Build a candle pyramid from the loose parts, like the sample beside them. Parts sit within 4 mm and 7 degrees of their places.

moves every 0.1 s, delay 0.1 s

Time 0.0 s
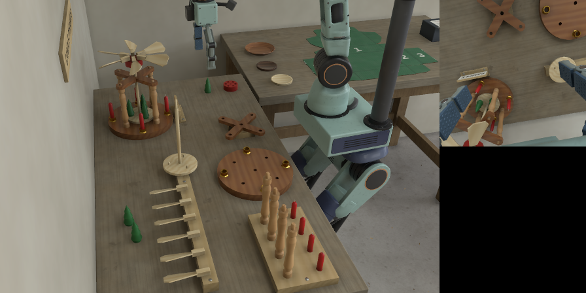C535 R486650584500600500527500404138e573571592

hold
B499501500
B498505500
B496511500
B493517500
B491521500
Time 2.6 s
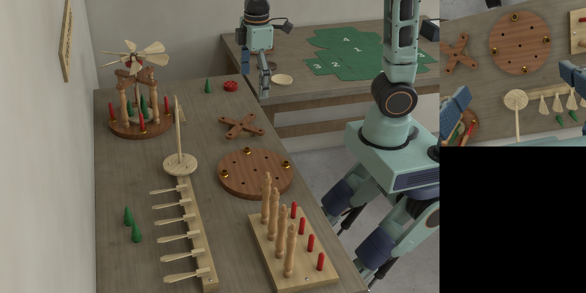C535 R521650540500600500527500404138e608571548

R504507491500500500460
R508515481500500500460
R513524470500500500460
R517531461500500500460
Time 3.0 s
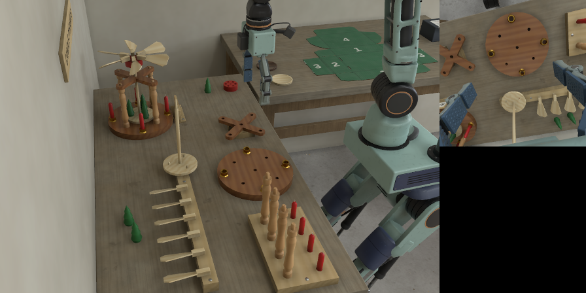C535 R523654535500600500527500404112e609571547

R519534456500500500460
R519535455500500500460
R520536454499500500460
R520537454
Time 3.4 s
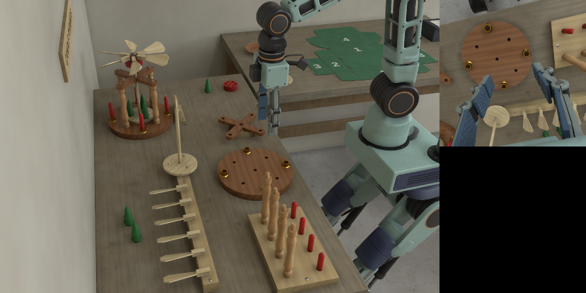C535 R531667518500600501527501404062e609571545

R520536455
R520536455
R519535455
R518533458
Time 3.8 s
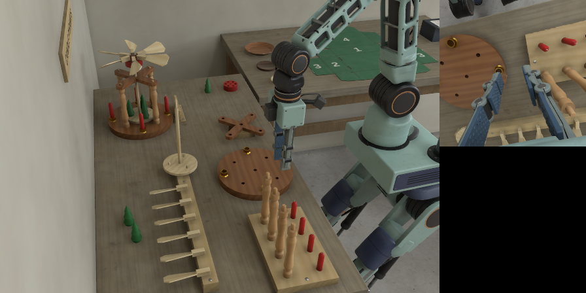C535 R540684498500600501527501404036e604572541

R514525468
R509517478
R505508488
hold
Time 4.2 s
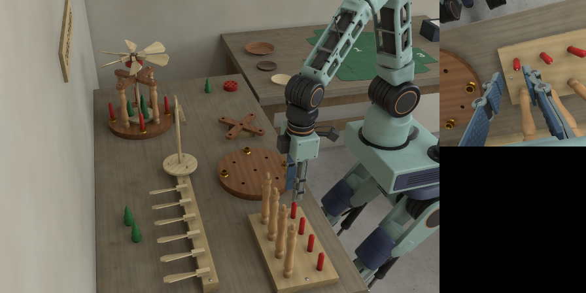C535 R546696483500600500527500404036e596575535

hold
hold
hold
hold
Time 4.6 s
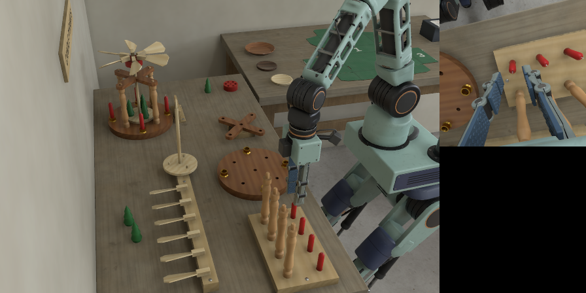C535 R546696483500600500527500404036e596575535

R500511500
R501522500
R501528500
R501529501
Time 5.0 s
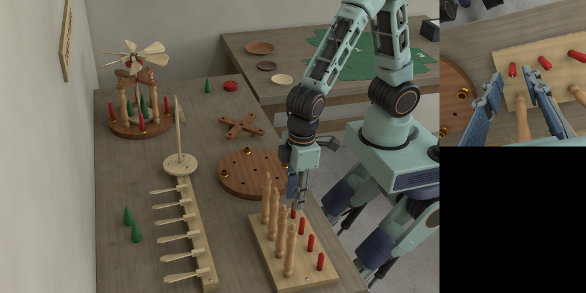C535 R547702483500600500527500404036e593576533

R500524500500500501500
R500516500
R500508500
R500502500500500500500
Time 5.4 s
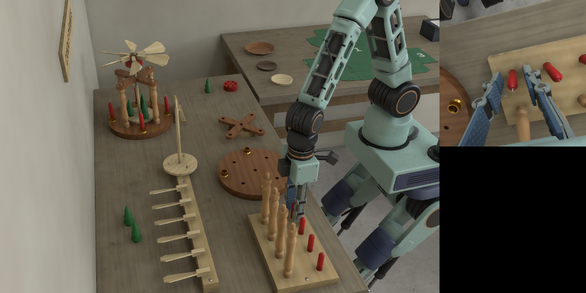C535 R547711483500600500527500404036e588578530

hold
R500499500
R500500500500500500464
hold
R500500500
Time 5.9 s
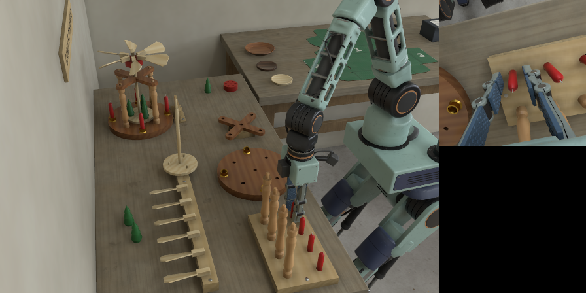C535 R547711483500600500527500404035e587579530

hold
hold
hold
hold
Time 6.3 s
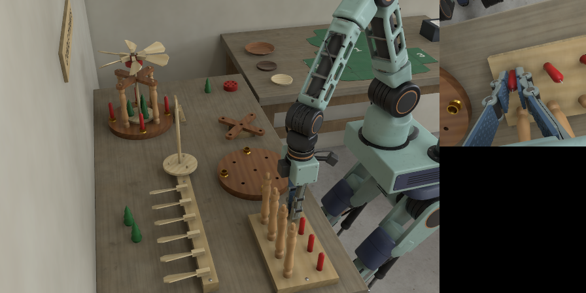C535 R547711483500600500527500404013e587579530

hold
R500489500
R499478501
R496472506
R491474515
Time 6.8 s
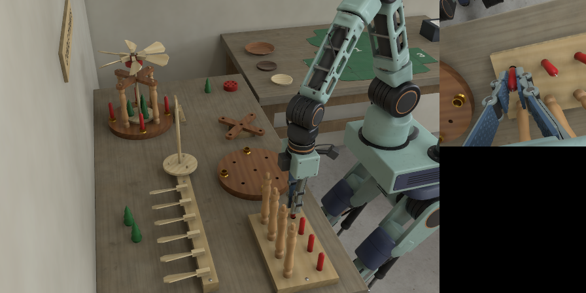C535 R546705483499600500527500404013e590577532

R481479531
R473486545
R470495551
R472502548
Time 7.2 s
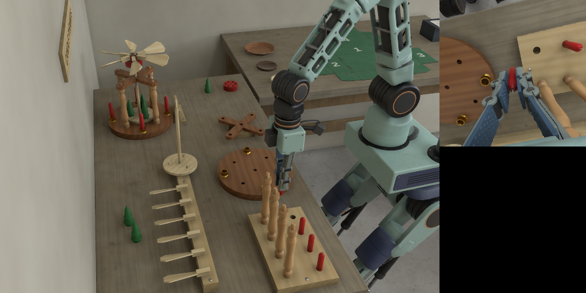C535 R536697501500600499527499404013e595574540

R480510533
R489516517
R496512506
hold
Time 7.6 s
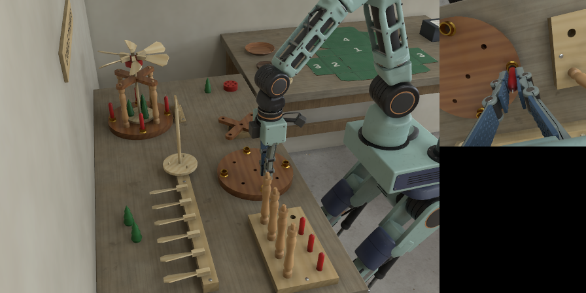C535 R530701510500600500527500404013e591575541

R501500500
hold
hold
R500501499
R500503498
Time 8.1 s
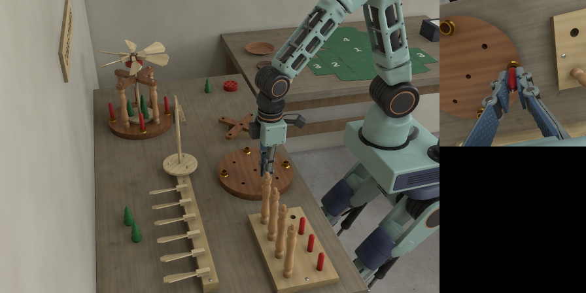C535 R530702510500600500527500404013e591576541

R500504499
R500505500
R500506500
R500506500
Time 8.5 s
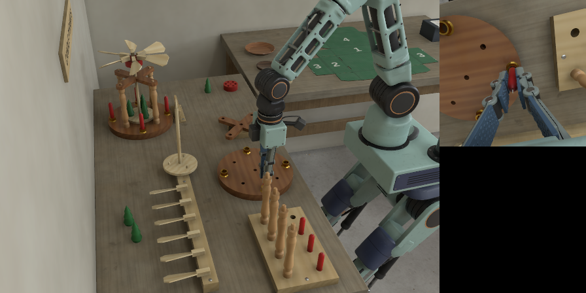C535 R530703510500600500527500404013e589576541

R500505500
R500507500
R500508500
R501508500
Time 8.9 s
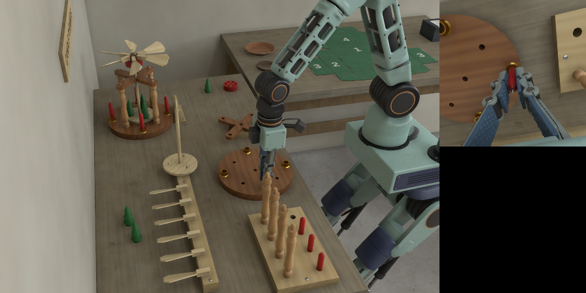C535 R530705510500600500527500404013e588577540

R501506500
hold
hold
R500500500
hold
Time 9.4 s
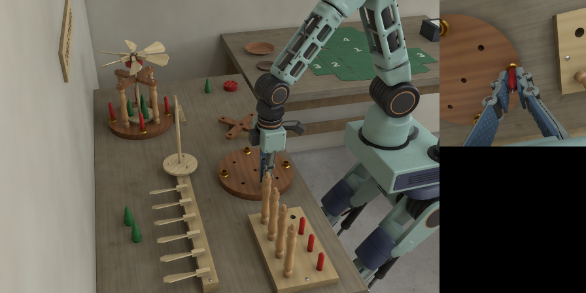C535 R530707510500600500527500404013e587577540

hold
hold
R500500500500500500515
hold
hold
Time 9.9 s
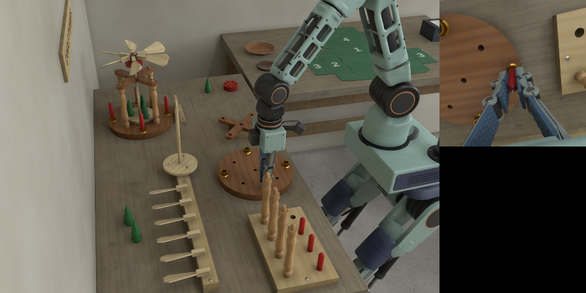C535 R530707510500600500527500404013e587577540

hold
hold
hold
R500490500
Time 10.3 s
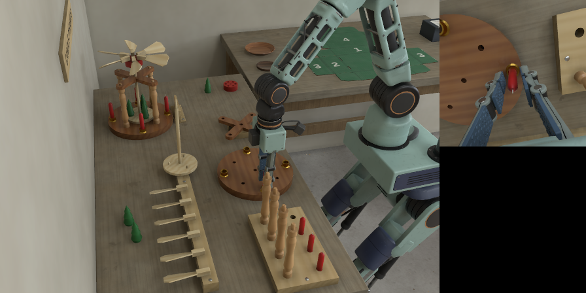C535 R530707510500600500527500404028e587577540

R500479500
R501472500
R501472498
R506472487
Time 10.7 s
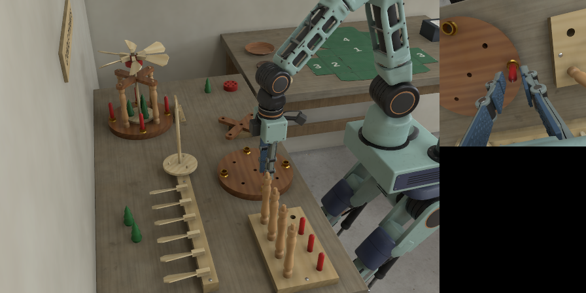C535 R530696510499600500527500404028e594574542

R513475473500500500508
R520481458
R524487448
R526493443
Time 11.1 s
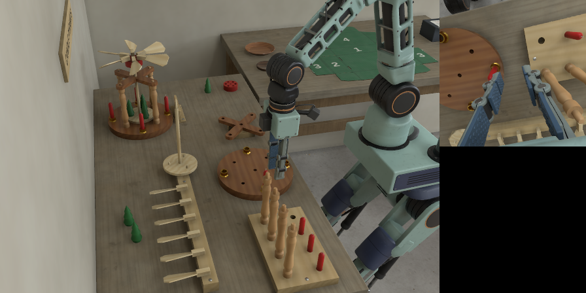C535 R538687493499600500527500404036e599573539

R526497444
R524506449
R520516459
R512522474
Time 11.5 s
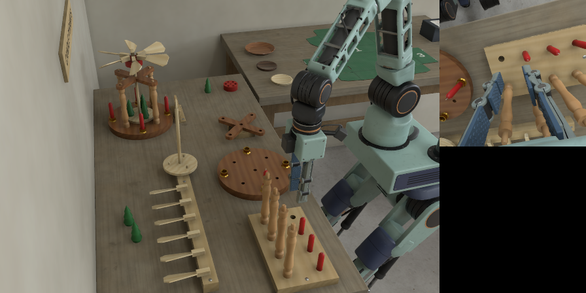C535 R547688473499600501527501404036e597574533

R506523487
R502515496
hold
hold
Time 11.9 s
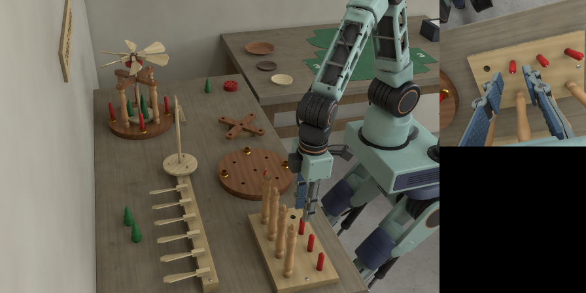C535 R550696468499600500527500404036e592577528

hold
R500510500
R500521500
R500528500
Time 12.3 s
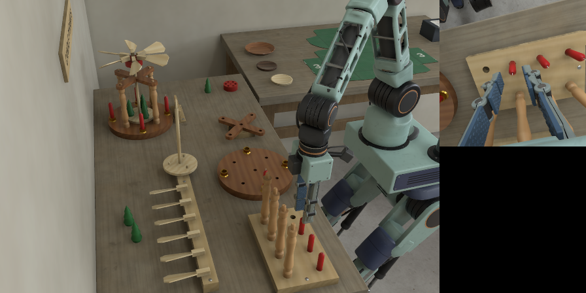C535 R550700468499600500527500404036e590578527

R500529501
R500523501
R500515500
R500508500500500500500
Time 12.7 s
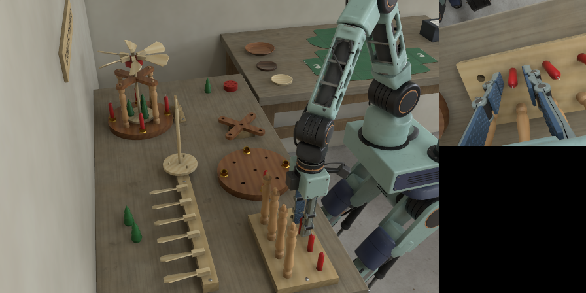C535 R550709468500600500527500404036e586581524

hold
hold
R500500500500500500464
R500500500
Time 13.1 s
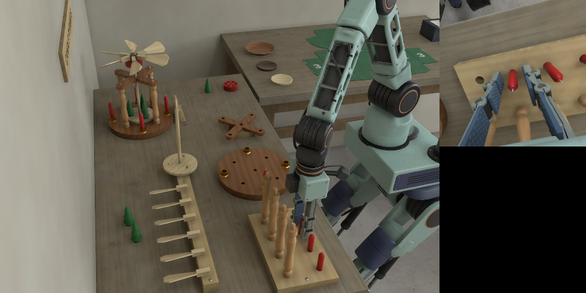C535 R550711468500600500527500404036e585581523

hold
hold
hold
hold
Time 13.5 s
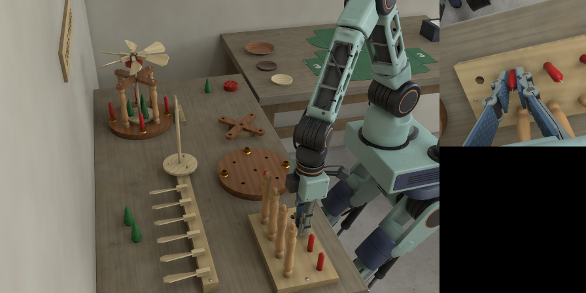C535 R550711468500600500527500404013e585581523

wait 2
R500490500
R500479501
R500473506
R500473514
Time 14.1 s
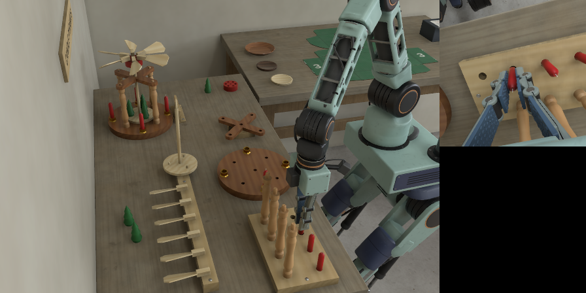C535 R550705469499600500527500404013e587580525

R499478531
R499484548
R498489558
R497492560
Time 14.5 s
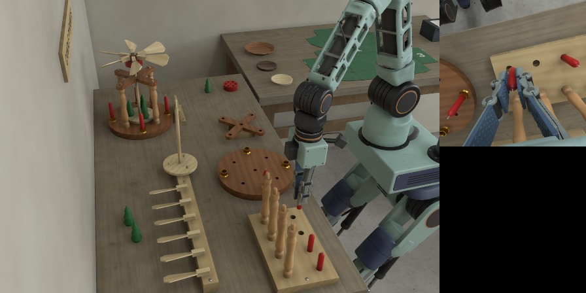C535 R550696484499600499527500404013e597574534

R492494560
R485494558
R473493552
R461492545
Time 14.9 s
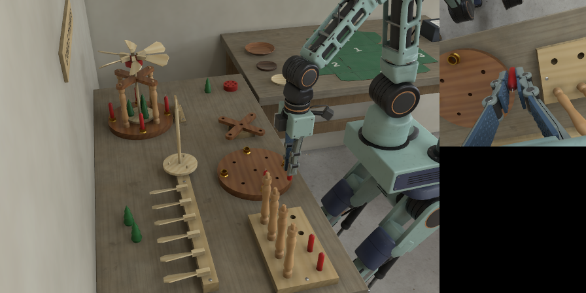C535 R545693510500600499527499404013e607571543

R451493534
R444494524
R441497517
R442501514
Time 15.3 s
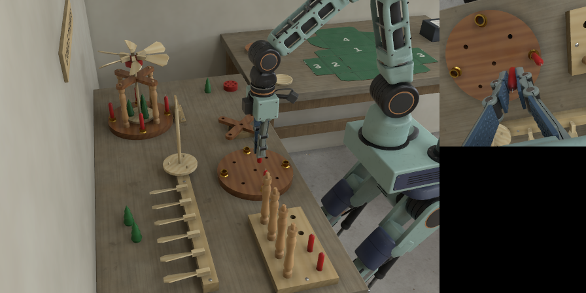C535 R523690523501600500527500404013e597573544

R448511513
R458521510
R474526505
R489524502
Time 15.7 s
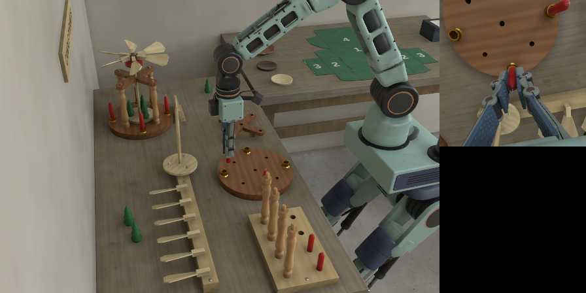C535 R502696528501600500527500404013e578581545

R497514500
R500505499
hold
hold
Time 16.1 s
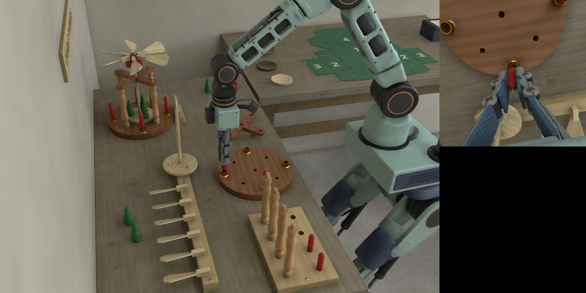C535 R501701528500600500527500404013e573584544

hold
R500502499
R500504498
R500505499
R500505500
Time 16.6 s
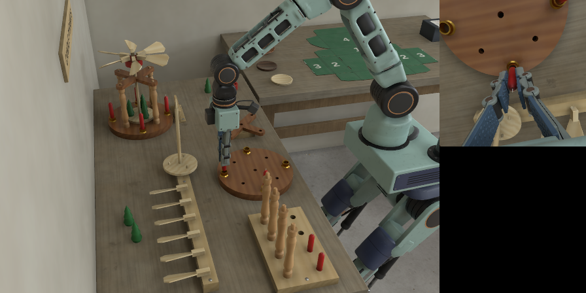C535 R501702528500600500527500404013e573584544

R500505500e497502504
R500506500
R500506500
R500507500
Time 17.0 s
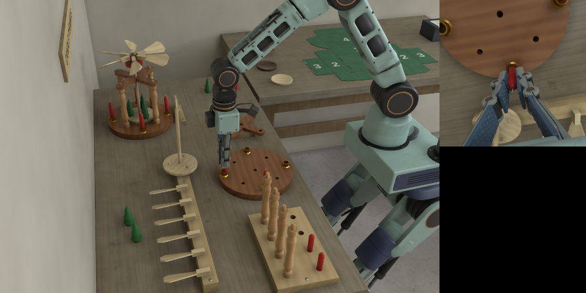C535 R501704528499600500527500404013e571585545

R500509500
R500510500
hold
R500505500
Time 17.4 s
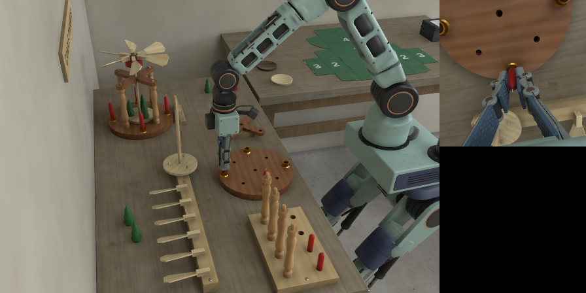C535 R501706528500600500527500404013e571586545

hold
hold
R500500500
hold
hold
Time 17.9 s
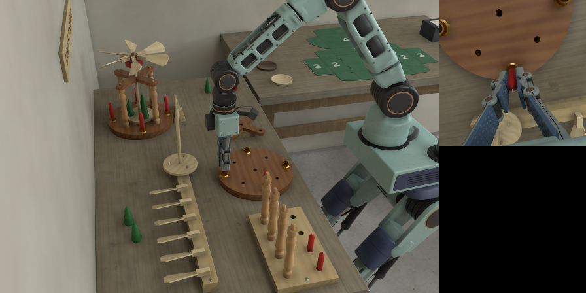C535 R500706528500600500527500404013e571586545

hold
R500500500500500500515
hold
hold
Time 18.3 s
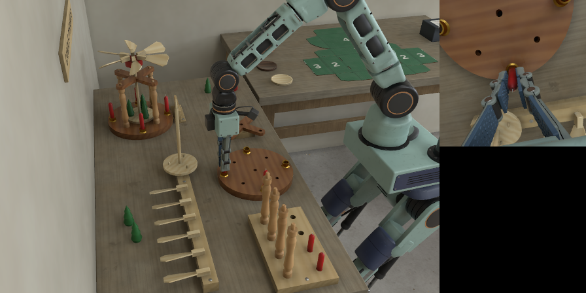C535 R501706528500600500527500404019e570586545

hold
hold
hold
R500490500
R500480500
